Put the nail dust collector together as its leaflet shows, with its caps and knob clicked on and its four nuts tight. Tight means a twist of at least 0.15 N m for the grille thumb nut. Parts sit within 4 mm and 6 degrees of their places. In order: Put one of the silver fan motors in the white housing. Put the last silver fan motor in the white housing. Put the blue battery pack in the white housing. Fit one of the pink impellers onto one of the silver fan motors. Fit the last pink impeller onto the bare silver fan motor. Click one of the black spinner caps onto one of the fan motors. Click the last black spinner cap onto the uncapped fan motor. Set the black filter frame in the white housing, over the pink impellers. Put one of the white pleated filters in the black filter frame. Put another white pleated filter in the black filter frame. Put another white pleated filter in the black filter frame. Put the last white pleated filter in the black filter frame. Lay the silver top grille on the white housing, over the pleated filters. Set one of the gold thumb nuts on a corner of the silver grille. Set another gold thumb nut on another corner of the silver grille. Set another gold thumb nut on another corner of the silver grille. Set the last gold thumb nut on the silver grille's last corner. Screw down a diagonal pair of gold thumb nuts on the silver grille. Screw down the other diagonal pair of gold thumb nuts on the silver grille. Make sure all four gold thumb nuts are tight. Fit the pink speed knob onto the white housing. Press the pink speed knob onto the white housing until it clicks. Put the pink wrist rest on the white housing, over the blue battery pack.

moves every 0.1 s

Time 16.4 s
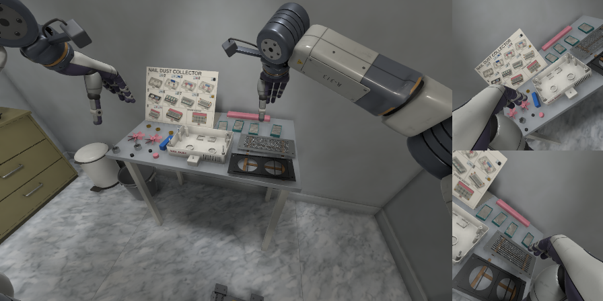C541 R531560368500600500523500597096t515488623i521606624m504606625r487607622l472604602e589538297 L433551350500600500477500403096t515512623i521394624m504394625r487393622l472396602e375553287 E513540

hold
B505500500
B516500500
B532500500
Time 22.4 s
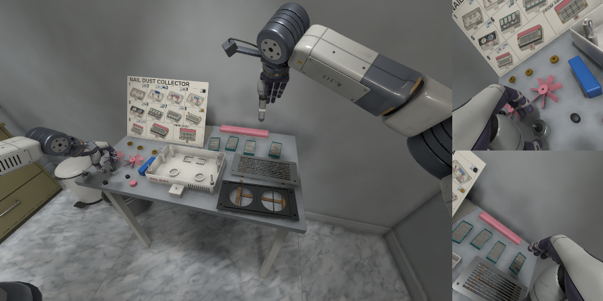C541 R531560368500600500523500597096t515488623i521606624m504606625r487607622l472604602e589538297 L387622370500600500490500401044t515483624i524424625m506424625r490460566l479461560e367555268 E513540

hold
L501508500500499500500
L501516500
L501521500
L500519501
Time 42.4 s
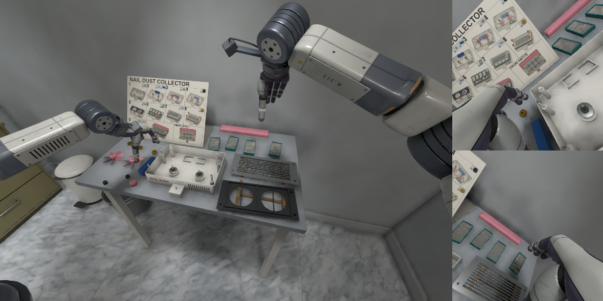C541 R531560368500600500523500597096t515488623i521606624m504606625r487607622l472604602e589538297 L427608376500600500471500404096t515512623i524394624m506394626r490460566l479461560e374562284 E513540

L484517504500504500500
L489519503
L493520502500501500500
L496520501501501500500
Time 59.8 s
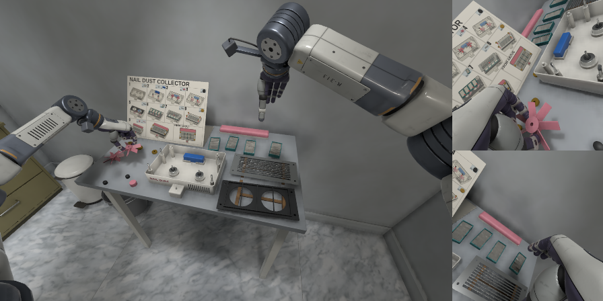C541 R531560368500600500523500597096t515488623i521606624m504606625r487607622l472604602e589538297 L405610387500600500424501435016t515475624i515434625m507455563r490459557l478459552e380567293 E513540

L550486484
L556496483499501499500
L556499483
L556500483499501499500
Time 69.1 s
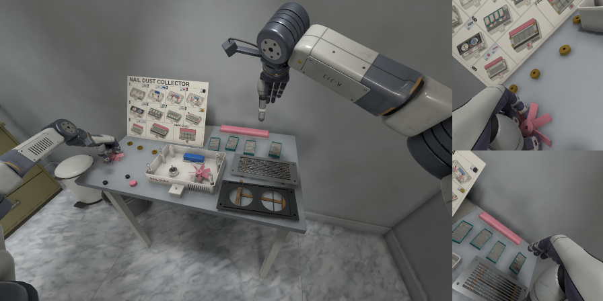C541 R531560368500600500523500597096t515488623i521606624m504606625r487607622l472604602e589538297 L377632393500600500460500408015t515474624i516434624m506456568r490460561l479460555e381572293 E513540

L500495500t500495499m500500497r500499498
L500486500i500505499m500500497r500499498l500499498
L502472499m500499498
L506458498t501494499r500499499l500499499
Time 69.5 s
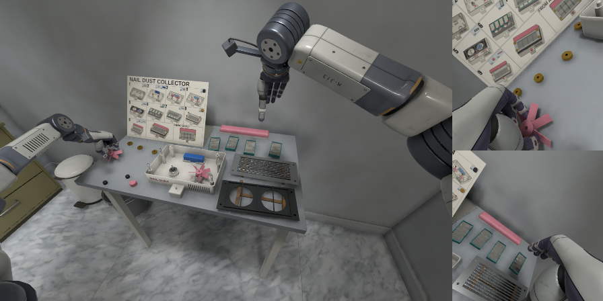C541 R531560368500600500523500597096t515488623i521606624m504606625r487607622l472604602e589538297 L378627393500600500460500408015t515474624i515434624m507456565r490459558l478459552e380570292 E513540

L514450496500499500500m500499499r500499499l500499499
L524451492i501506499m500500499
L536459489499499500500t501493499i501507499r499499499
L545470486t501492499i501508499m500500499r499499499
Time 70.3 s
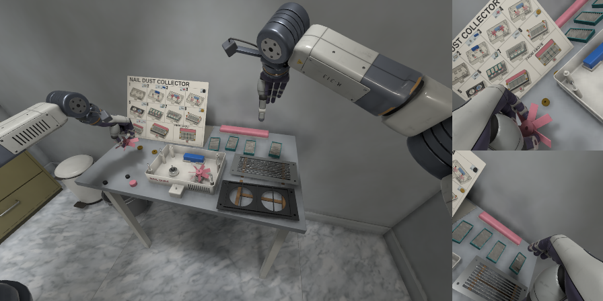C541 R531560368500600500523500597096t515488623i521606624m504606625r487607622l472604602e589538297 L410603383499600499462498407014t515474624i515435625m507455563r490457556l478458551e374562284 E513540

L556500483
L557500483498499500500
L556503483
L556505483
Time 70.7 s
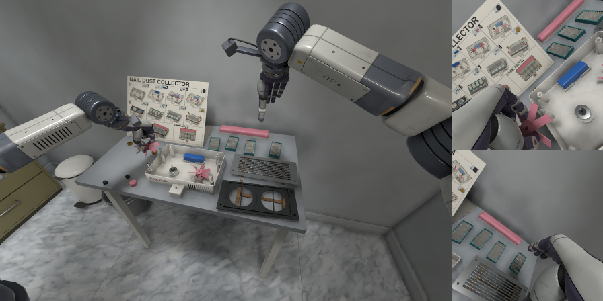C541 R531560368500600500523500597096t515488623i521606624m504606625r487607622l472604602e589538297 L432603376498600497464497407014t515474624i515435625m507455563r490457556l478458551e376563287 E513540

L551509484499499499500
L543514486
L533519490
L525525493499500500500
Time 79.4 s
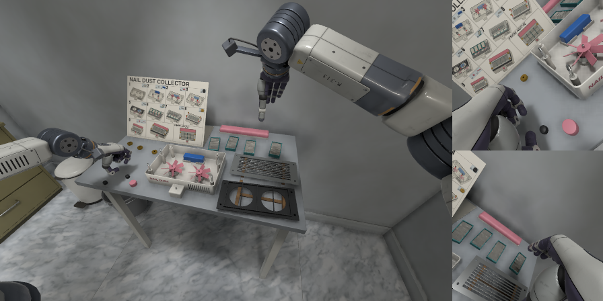C541 R531560368500600500523500597096t515488623i521606624m504606625r487607622l472604602e589538297 L403621365500600500465500406016t518475606i517432607m506456574r490460566l479461560e367555268 E513540

L499520500
L499514500
L500507500
hold
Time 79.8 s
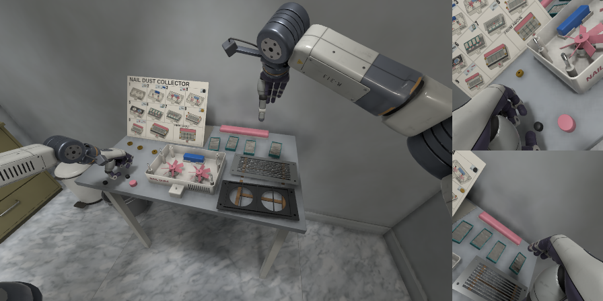C541 R531560368500600500523500597096t515488623i521606624m504606625r487607622l472604602e589538297 L403627365500600500465500406016t518475606i517432607m506456574r490460566l478461560e368556269 E513540

hold
hold
L500506501
L501512501
L501516501
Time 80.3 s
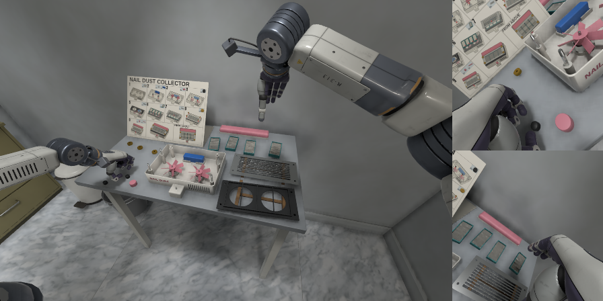C541 R531560368500600500523500597096t515488623i521606624m504606625r487607622l472604602e589538297 L403630366500600500465500406016t518475606i517432607m506456574r490460566l478461560e368557270 E513540

L501515501
L500513501
L500511500
hold
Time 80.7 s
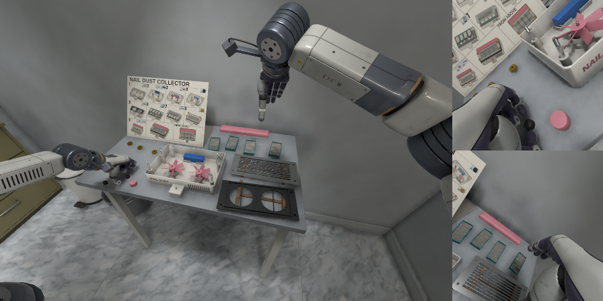C541 R531560368500600500523500597096t515488623i521606624m504606625r487607622l472604602e589538297 L403635366500600500465500406016t518475606i517432607m506456574r490460566l478461560e368559271 E513540

L500503500
hold
Lt500495500i500505500
hold
hold
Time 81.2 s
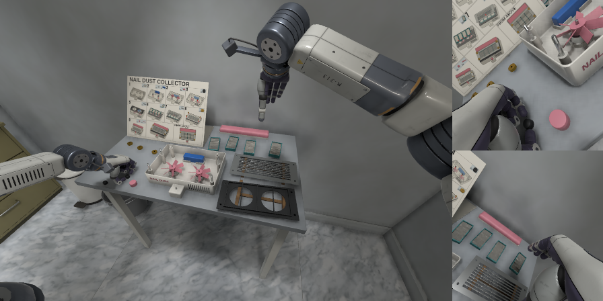C541 R531560368500600500523500597096t515488623i521606624m504606625r487607622l472604602e589538297 L403636366500600500465500406012t518472606i517434607m506456574r490460566l478461560e368559271 E513540

Lt500498500i501505500
hold
Lt500498500i501505500
Lt500497500i500505500
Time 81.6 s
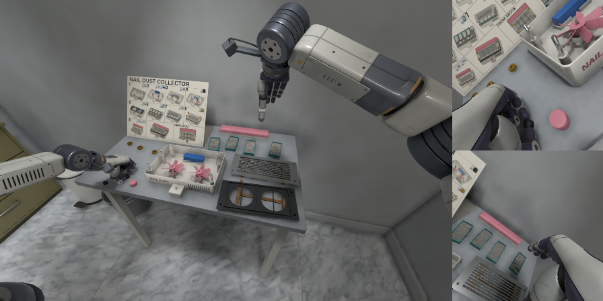C541 R531560368500600500523500597096t515488623i521606624m504606625r487607622l472604602e589538297 L403636366500600500465500406006t518469606i519440608m506456574r490460566l478461560e368559271 E513540

Lt500498500i500502500
Lt500500499i500501499m500500499r500500499
Lt501498498i501503498m500500497r500500497l501500497
hold
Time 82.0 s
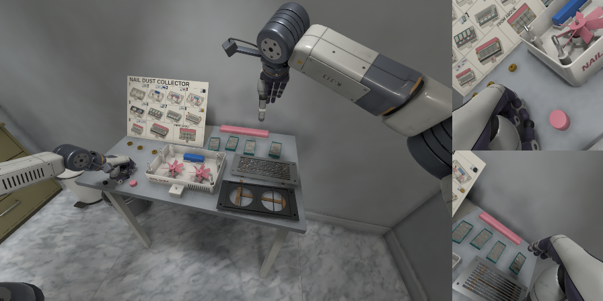C541 R531560368500600500523500597096t515488623i521606624m504606625r487607622l472604602e589538297 L403636366500600500465500406005t518468606i518441608m506456573r490460565l478461559e368559271 E513540

Lt500496499i500504499m500500497r500500497
Lm500500497r500500497l501500498
Lm500500497l500500498
Li501504498m500500497r500500497l500500498
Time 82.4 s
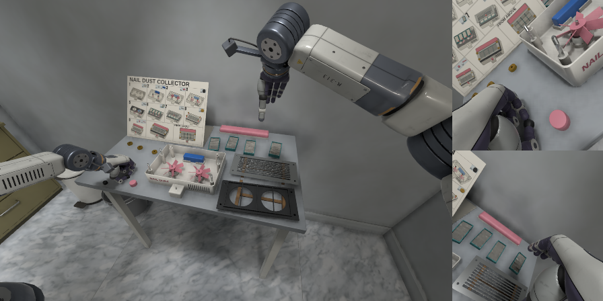C541 R531560368500600500523500597096t515488623i521606624m504606625r487607622l472604602e589538297 L403635366500600500465500406004t518467606i518442608m506456569r490460562l479461556e368559271 E513540

Lm500500497r500500497l500500498
hold
L500495500m500500497r500499498l500499498
L500485500
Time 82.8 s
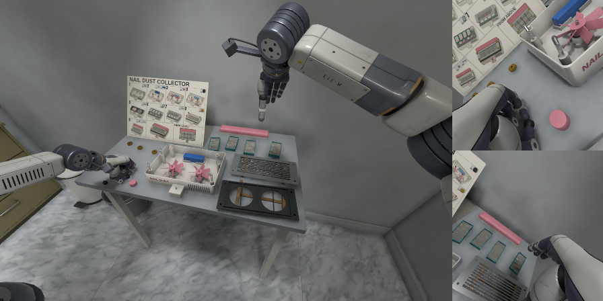C541 R531560368500600500523500597096t515488623i521606624m504606625r487607622l472604602e589538297 L403635366500600500465500406003t518467607i519442608m506456566r490460559l479460553e368559271 E513540

L501470500
L503456500m500499500r500499499l500499499
L512449500
L526453499
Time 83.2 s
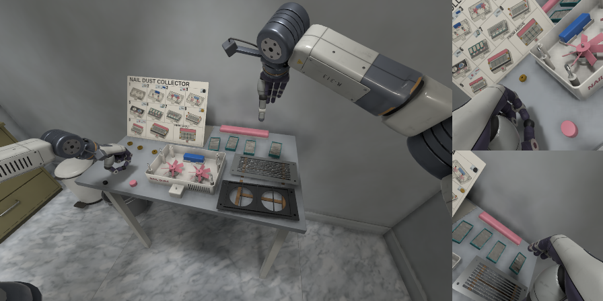C541 R531560368500600500523500597096t515488623i521606624m504606625r487607622l472604602e589538297 L405620366500600500465500406004t518467607i519442608m506455565r490458557l478459552e367555268 E513540

L541465499
L553481499
L559493499
L561499499e511514530
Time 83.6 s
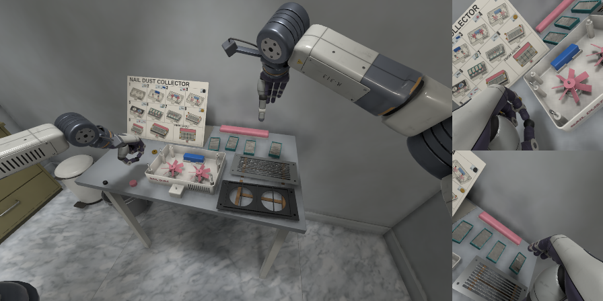C541 R531560368500600500523500597096t515488623i521606624m504606625r487607622l472604602e589538297 L424611365500600500465500406004t518467607i519442608m506455565r490458557l478459552e369559274 E513540

L561500499e515515533
L561500499e518514536
L561501498
L562500499
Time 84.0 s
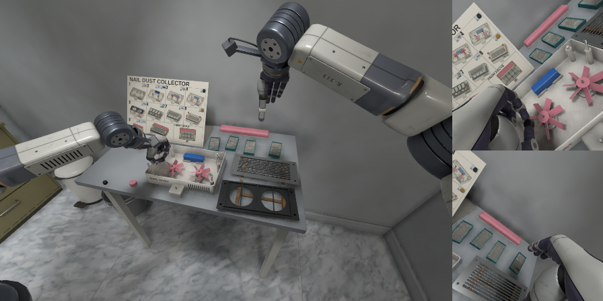C541 R531560368500600500523500597096t515488623i521606624m504606625r487607622l472604602e589538297 L448610365500600500465500406004t518467607i519442608m506455565r490458557l478459552e376564288 E513540

L560502499
L558505499
L551512498
L538520498
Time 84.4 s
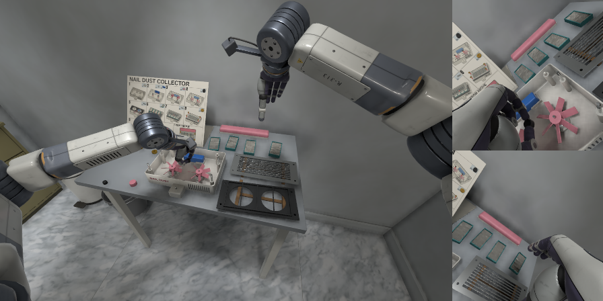C541 R531560368500600500523500597096t515488623i521606624m504606625r487607622l472604602e589538297 L470612364500600500465500406004t518467607i519442608m506455565r490458557l478459552e388571302 E513540

L523524499
L511524500
L503518500
L500509500
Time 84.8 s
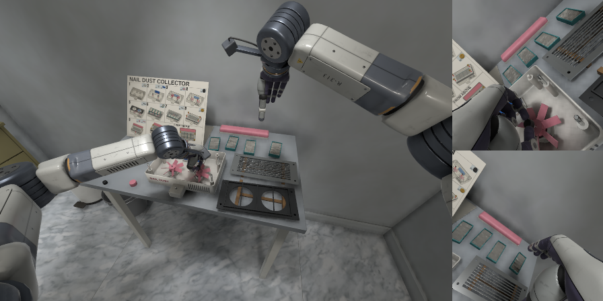C541 R531560368500600500523500597096t515488623i521606624m504606625r487607622l472604602e589538297 L477621364500600500465500406004t518467607i519442608m506455565r490458557l478459552e393576305 E513540

hold
L500500500
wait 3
L500501500
L500503500
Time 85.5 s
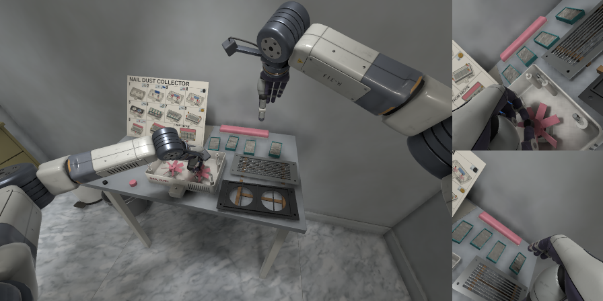C541 R531560368500600500523500597096t515488623i521606624m504606625r487607622l472604602e589538297 L477622364500600500465500406004t518467607i519442608m506455565r490458557l478459552e392576305 E513540

L500504500
L500504500
L500504500
hold
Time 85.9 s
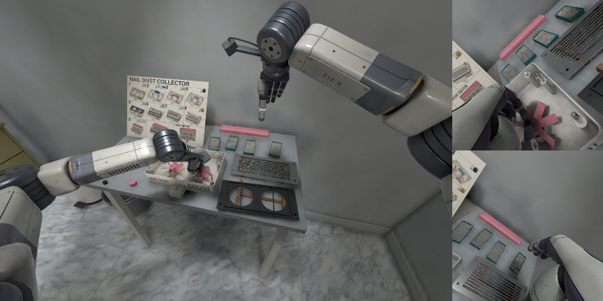C541 R531560368500600500523500597096t515488623i521606624m504606625r487607622l472604602e589538297 L477623364500600500465500406004t518467607i519442608m506455565r490458557l478459552e392577305 E513540

hold
hold
L500502500t501495497i501506497l501500501
L500504500t501489494i502511494m500500501r500500501
L500506500t502482489i503517489
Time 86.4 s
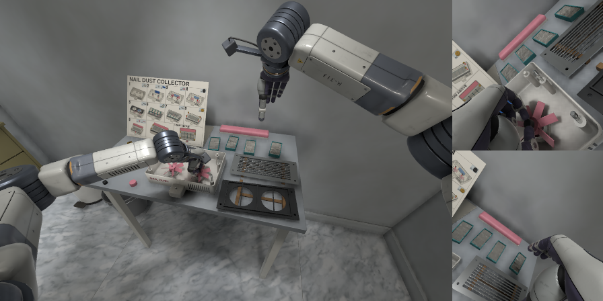C541 R531560368500600500523500597096t515488623i521606624m504606625r487607622l472604602e589538297 L477624364500600500465500406004t518467606i519442608m506455565r490458558l479459552e392577305 E513540

L500508499t502481488i503518488m500500499r499499499
L500511500t502480488i503519488m500500498l500500499
L500514500
L500514500t503481489r500499499l500499499
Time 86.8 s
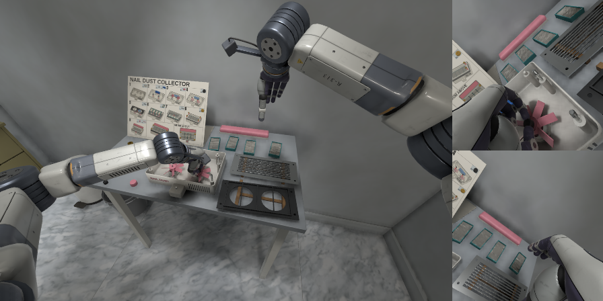C541 R531559369500600500523500597096t515488623i521606624m504606625r487607622l472604602e589538298 L477625365501600501465501406003t517467606i519441608m506455564r490457557l478459552e392578305 E513540

Lm500500499
hold
hold
L500507500
L500502500
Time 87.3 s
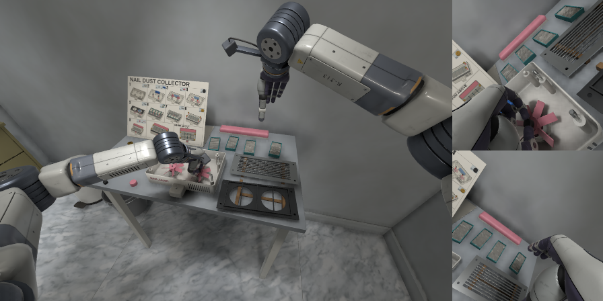C541 R531560368500600500523500597096t515488623i521606624m504606625r487607622l472604602e589538298 L477624365500600501465501406003t517467606i519441608m506455563r490457557l478458551e392578305 E513540

L500498500
L500496500
hold
L500497499
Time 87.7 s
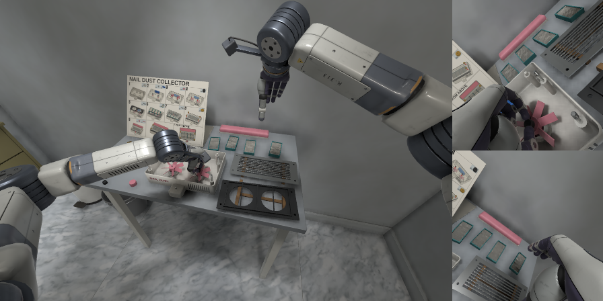C541 R531560368500600500523500597096t515488623i521606624m504606625r487607622l472604602e589538297 L477623364500600500465500406003t517467607i519442608m506455563r490457557l478458551e392577305 E513540

hold
hold
Lt502480487i503519487r500500499
L500501500
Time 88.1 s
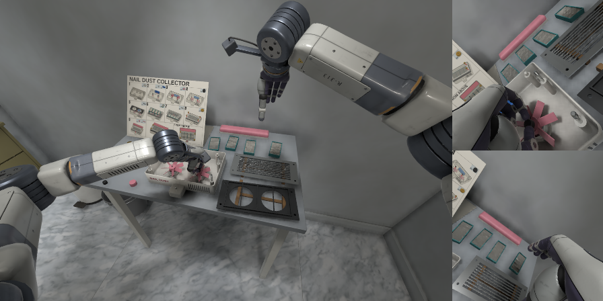C541 R531560368500600500523500597096t515488623i521606624m504606625r487607622l472604602e589538297 L477623364500600500465500406003t517467607i519442608m506455563r490457556l478458551e392577304 E513540

L500503500
L500504500t501489494i501510494
Lt501500500i500501500r500500501
Lt500502500i500498500
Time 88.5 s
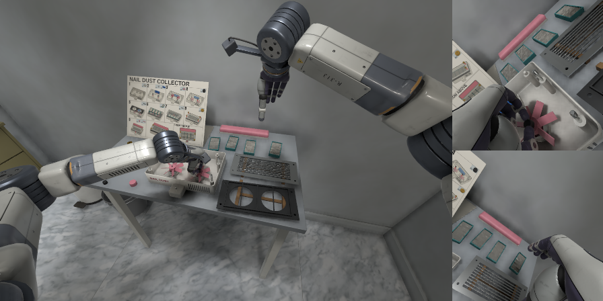C541 R531560368500600500523500597096t515488623i521606624m504606625r487607622l472604602e589538297 L477624364500600500465500406004t517467607i518442609m506455563r490457556l478458551e392578304 E513540

Lt500505500i500496500
Lt500507500i500492499m500501503r500501502l500501501
Lt500505500m500501506r500500503l501503503
Lt500501500i499497500m500500506r500502506l500501503
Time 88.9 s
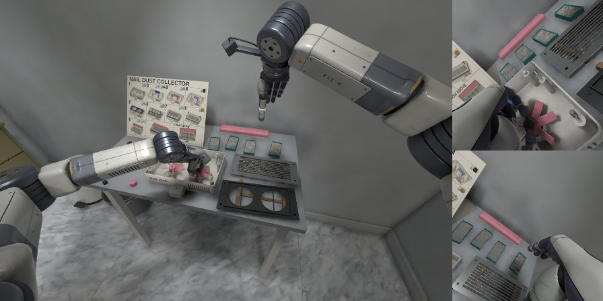C541 R531560368500600500523500597096t515488623i521606624m504606625r487607622l472604602e589538297 L477624364500600500465500406014t517474607i518434608m506456567r490458559l479460553e392578304 E513540

Lt500498499i499500500m500500506r500500504l500501505
L500499500m500500505r500500503l500501504
Lm500500504r500500502l501501504
hold
Lr500500502
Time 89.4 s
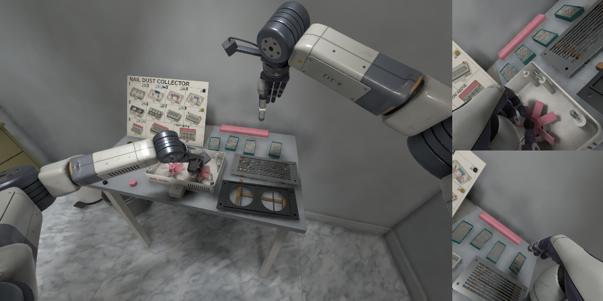C541 R531560368500600500523500597096t515488623i521606624m504606625r487607622l472604602e589538297 L477624364500600500465500406012t517472606i517434608m506456573r490458564l479461558e392578304 E513540

Lm500500501r500501501l500500501
Lr500501501
Lr500501501
L500498500
L499491500e498494500
L496481500e495489499
L485472499e488485493
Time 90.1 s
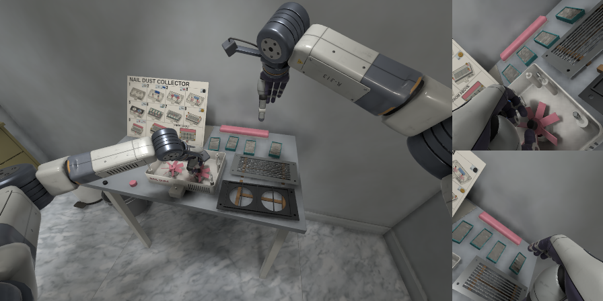C541 R531560368500600500523500597096t515488623i521606624m504606625r487607622l472604602e589538297 L476621364500600500465500406011t517471606i517434608m506456574r490460566l479461560e392576304 E513540

L473468498t500503501i500497500e479480485
L458473497
L450481497t500503500
L445490497
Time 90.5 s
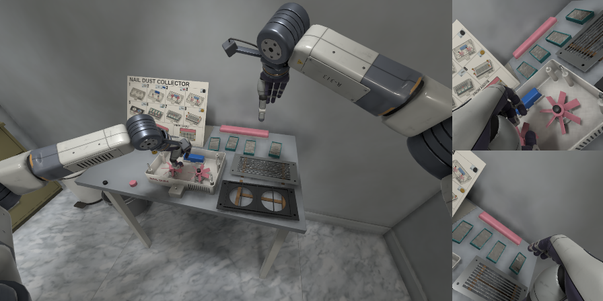C541 R531560368500600500523500597096t515488623i521606624m504606625r487607622l472604602e589538297 L464611363500600500465500406015t517474607i517432608m506456574r490460566l479461560e382568296 E513540

L443495497
L443499496
L442500496
L443500496
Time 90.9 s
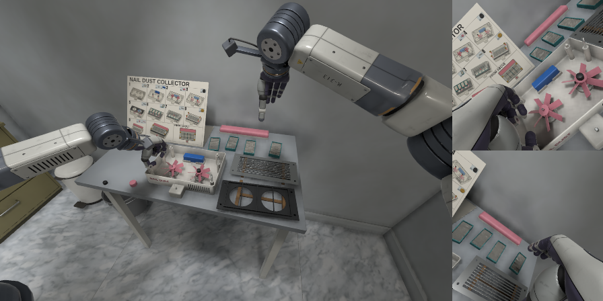C541 R531560368500600500523500597096t515488623i521606624m504606625r487607622l472604602e589538297 L439609362500600500465500406016t517475606i517431608m506456574r490460566l479461560e372561280 E513540

L442500497
L443500497
L443500496
L443501496
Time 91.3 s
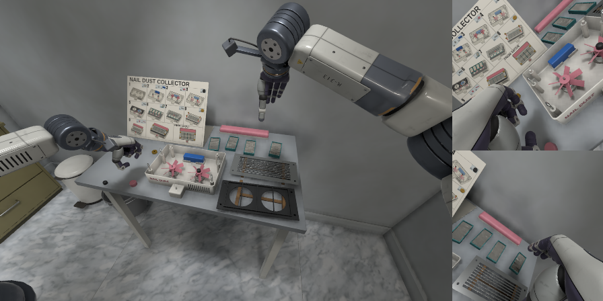C541 R531560368500600500523500597096t515488623i521606624m504606625r487607622l472604602e589538297 L419609360500600500465500406016t517475606i517431608m506456574r490460566l479461560e367554266 E513540

L444504496
L447508497
L450513497
L459518498
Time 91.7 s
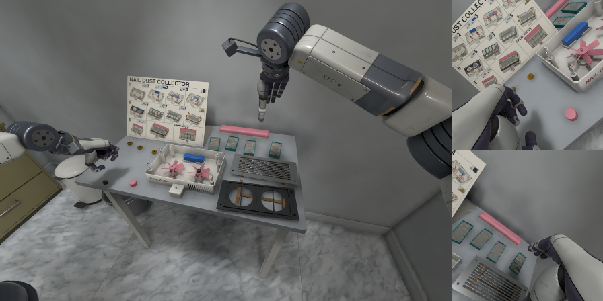C541 R531560368500600500523500597096t515488623i521606624m504606625r487607622l472604602e589538297 L398611359500600500465500406016t517475606i517431608m506456574r490460566l479461560e366549259 E513540

L468522498
L478526499
L485529499
L493527499
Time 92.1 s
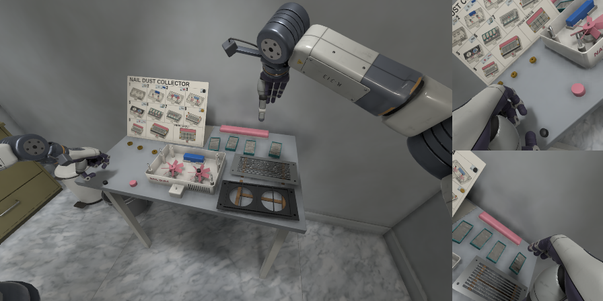C541 R531560368500600500523500597096t515488623i521606624m504606625r487607622l472604602e589538297 L386620358500600500465500406016t517475606i517431608m506456574r490460566l479461560e366550259 E513540

L497521500
L500512500
hold
hold
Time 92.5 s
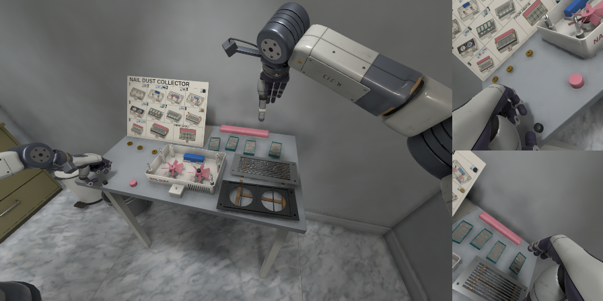C541 R531560368500600500523500597096t515488623i521606624m504606625r487607622l472604602e589538297 L385628358500600500465500406016t517475606i517431608m506456574r490460566l479461560e366551260 E513540

hold
hold
L500508500
L500517500
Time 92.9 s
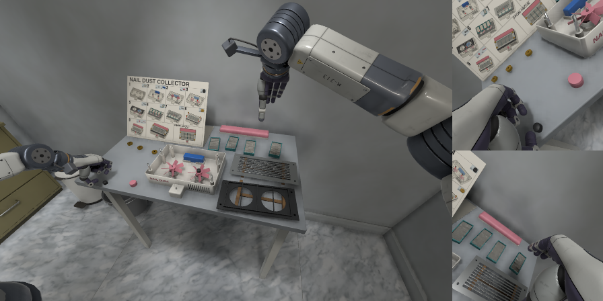C541 R531560368500600500523500597096t515488623i521606624m504606625r487607622l472604602e589538297 L385629358500600500465500406016t517475606i517431608m506456574r490460566l479461560e366551261 E513540

L500521499
L500518500
L499511500
hold
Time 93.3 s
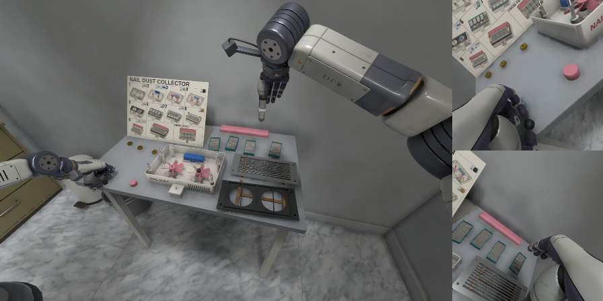C541 R531560368500600500523500597096t515488623i521606624m504606625r487607622l472604602e589538297 L385636358500600500465500406016t517475606i517431608m506456574r490460566l479461560e366552263 E513540

hold
Lt500495500i500505500
hold
Li500505500
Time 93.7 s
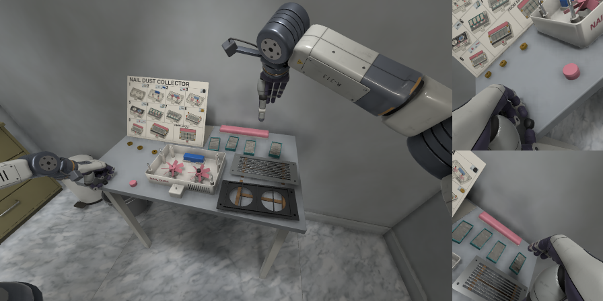C541 R531560368500600500523500597096t515488623i521606624m504606625r487607622l472604602e589538297 L385636358500600500465500406010t517471606i517435608m506456574r490460566l479461560e366552263 E513540

Li501505500
Lt500499500i501505500
Lt500498500i501505500
Lt500497500i500505500
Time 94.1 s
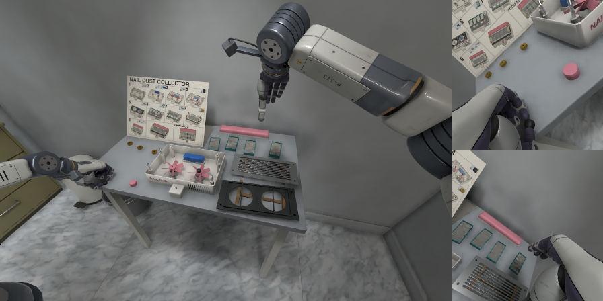C541 R531560368500600500523500597096t515488623i521606624m504606625r487607622l472604602e589538297 L385635358500600500465500406005t517469606i519441608m506456574r490460566l479461560e366553263 E513540

Lt500496500i500505500
Lt500500499i500502498
Lt501498498i501503497m500500497r500500498l500500498
Lt501497498r500500497l501500497
Lt501496499i501504499m500500497
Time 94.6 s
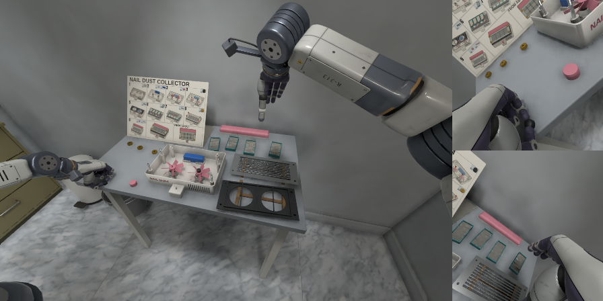C541 R531560368500600500523500597096t515488623i521606624m504606625r487607622l472604602e589538297 L385635358500600500465500406004t518468606i519442608m506456572r490460564l479461558e366552263 E513540

Lt500497499m500500497r500500497l501499497
Lm500500497r500500497
Lm500500497l500500498
Lt500497498m500500497r500500497l500500498
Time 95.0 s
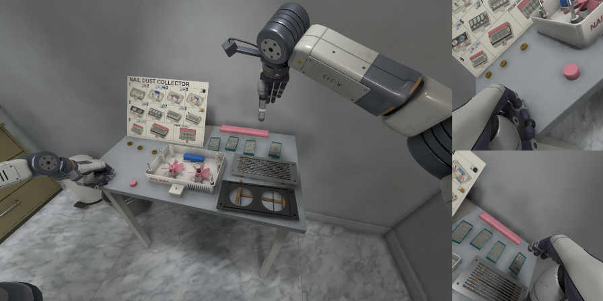C541 R531560368500600500523500597096t515488623i521606624m504606625r487607622l472604602e589538297 L385635358500600500465500406003t518467607i519442608m506456568r490460561l479460555e366552263 E513540

L500496500
L500487500m500500497r500499498l500499498
L501473500
L502459500e498493488
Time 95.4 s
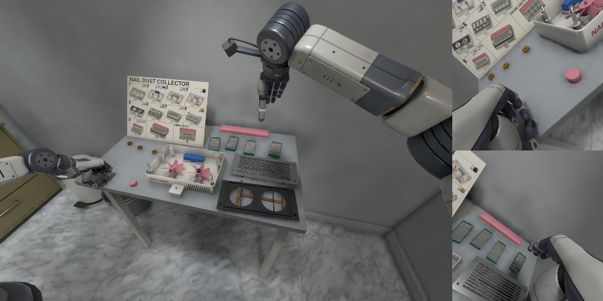C541 R531560368500600500523500597096t515488623i521606624m504606625r487607622l472604602e589538297 L385630358500600500465500406003t518467607i519442609m506456565r490459558l479459553e366551261 E513540

L508453501m500499500r499499499l500499499e498496488
L519453504
L533463507
L545476509
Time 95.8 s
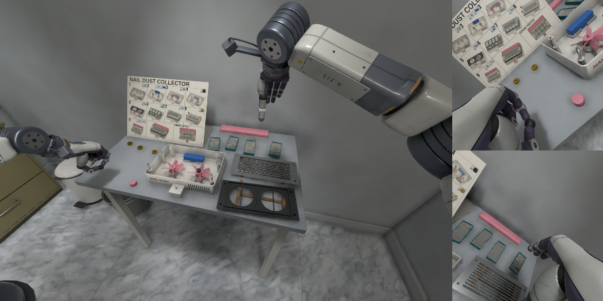C541 R531560368500600500523500597096t515488623i521606624m504606625r487607622l472604602e589538297 L392613360500600500465500406004t518467607i519442609m506455565r490458557l478459552e366550259 E513540

L553489510
L555496511
L556500511
L556501511
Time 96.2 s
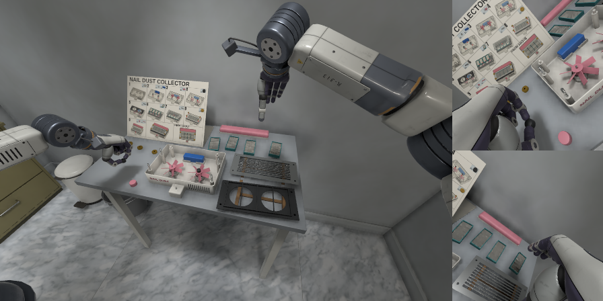C541 R531560368500600500523500597096t515488623i521606624m504606625r487607622l472604602e589538297 L413610363500600500465500406004t518467607i519442609m506455565r490458557l478459552e367555268 E513540

L557500511
L557500511
L554502511
L551507510e518514535
